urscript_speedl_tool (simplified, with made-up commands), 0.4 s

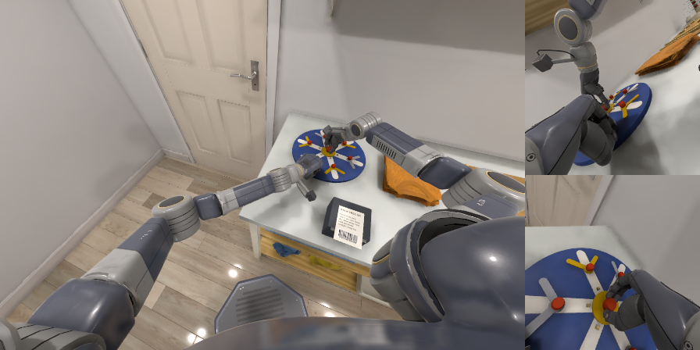R 297 549 557, -1 100 -1, -4 1 100, 18, tips 14 31 125, 24 63 125, 6 64 125, -10 42 56, -22 42 51. L 220 564 440, 42 84 35, -64 54 -54, 0, tips 21 -44 80, 17 -51 125, 6 -43 74, -10 -40 66, -22 -38 60. Base. Head -12 53. Camera 584, 0 80 60, 100 0 0

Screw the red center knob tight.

right: speedl(in_tool([0.000, 0.002, -0.002, 0.00, -0.01, 1.18]), a=5)
right: rq_move(246)
right: set_thumb([0.000, 0.000, 0.000])
right: set_index([0.000, 0.000, 0.000])
right: set_middle([0.000, 0.000, 0.000])
right: set_ring([0.000, 0.000, 0.000])
right: set_little([0.000, 0.000, 0.000])
left: speedl(in_tool([-0.001, 0.000, 0.000, 0.00, 0.00, 0.00]), a=5)
left: rq_move(255)
left: set_thumb([0.000, 0.000, 0.000])
left: set_index([0.000, 0.000, 0.000])
left: set_middle([0.000, 0.000, 0.000])
left: set_ring([0.000, 0.000, 0.000])
left: set_little([0.000, 0.000, 0.000])
set_base([0.000, 0.000, 0.000])
set_head([0.00, 0.00])
